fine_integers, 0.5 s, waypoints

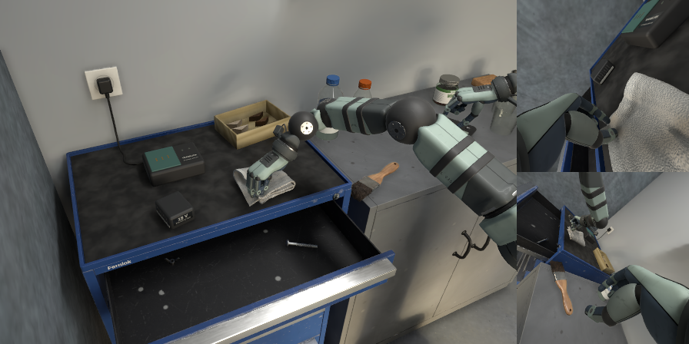R 436 -37 268, 23 22 -95, 67 67 32, 18, tips 13 18 104, 13 61 106, 5 37 63, -8 34 55. L 574 472 148, -1 15 -99, 4 -99 -15, 5, tips 13 -26 105, 13 -51 106, 5 -37 62, -8 -34 55. Camera -87 864 806, 68 -41 -61, -51 -86 0
43633,-3710,26840,11453,27555,4489,1821,1285,1781,10440,1266,6065,10554,538,3658,6263,-812,3367,5545,57386,47200,14819,-29899,-564,93,465,1305,-2645,10451,1311,-5062,10585,528,-3677,6209,-824,-3390,5516

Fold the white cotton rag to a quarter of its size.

43670,-3731,26828,11456,27559,4498,1817,1298,1758,10442,1253,6073,10550,536,3660,6192,-810,3367,5555,57455,46580,14566,-29872,-562,124,0,1296,-3486,10423,1413,-4071,10480,525,-3676,6218,-825,-3453,5566
